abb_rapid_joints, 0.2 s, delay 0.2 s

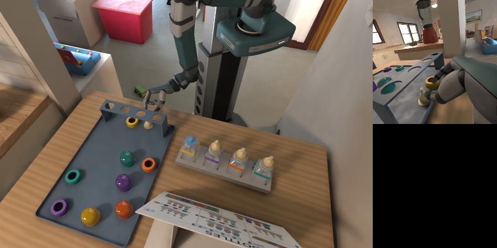R joints 85 65 126 -81 60, 139 -505 65, 57 -60 -55, -63 -76 17, 12, tips 15 28 124, 15 66 125, 7 43 74. Torso joints 708. Base. Camera 773 -640 812, -54 26 -80, 42 91 2
MoveAbsJ [85.2,64.5,126.4,-81.2,60.0], vmax, fine, tool0;
g_MoveTo 11.5;
Set_thumb [15.0,28.1,124.1];
Set_index [15.3,66.2,125.4];
Set_middle [6.6,43.1,73.7];
Set_torso [708.4];
Set_base [0.0,0.0,0.0];

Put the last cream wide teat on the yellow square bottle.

MoveAbsJ [83.1,67.8,120.0,-78.1,60.0], vmax, fine, tool0;
g_MoveTo 11.4;
Set_thumb [15.0,28.2,124.1];
Set_index [15.2,65.9,125.4];
Set_middle [6.1,43.2,73.6];
Set_base [0.2,0.0,0.0];
